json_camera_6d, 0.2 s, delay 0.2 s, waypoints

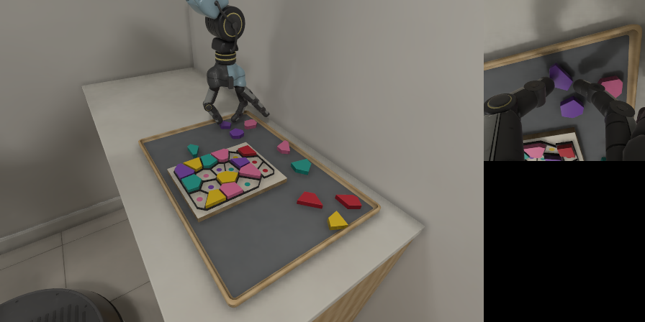R -49 -146 832, -2 79 62, 96 -15 22, 27, tips 0 -27 176, 30 124 157, 0 23 178, -30 125 157. Camera 444, 2 -79 -62
{"arm": {"position": [-0.049, -0.146, 0.832], "rotation": [-0.270, -0.597, 0.756, 0.963, -0.153, 0.223], "gripper": 0.027, "thumb": [0.000, -0.027, 0.176], "index": [0.030, 0.124, 0.157], "middle": [0.000, 0.023, 0.178], "ring": [-0.030, 0.125, 0.157]}}

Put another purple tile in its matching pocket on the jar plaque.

{"arm": {"position": [-0.049, -0.142, 0.834], "rotation": [-0.282, -0.595, 0.753, 0.959, -0.159, 0.234], "gripper": 0.012, "thumb": [0.000, -0.021, 0.177], "index": [0.030, 0.124, 0.157], "middle": [0.000, 0.014, 0.178], "ring": [-0.030, 0.125, 0.156]}}
